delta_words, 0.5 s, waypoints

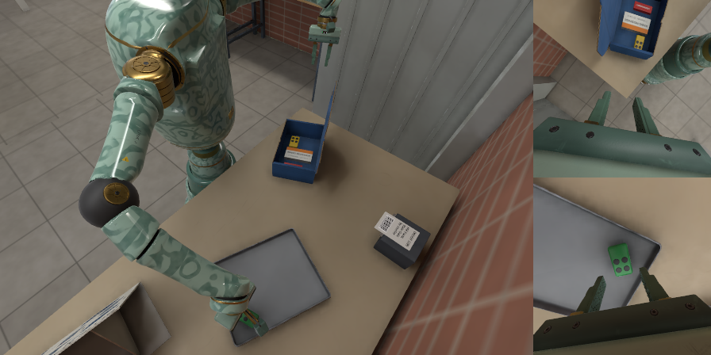R -88 782 121, 0 100 0, -48 0 -88, 60. L 197 566 959, -7 97 -25, -97 -1 24, 39. Base. Camera 836, -2 81 58, 100 2 0

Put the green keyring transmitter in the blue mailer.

R right 8 down 34 near 5 tipaway 0 close 34 L right 0 tipaway 0 B500500500
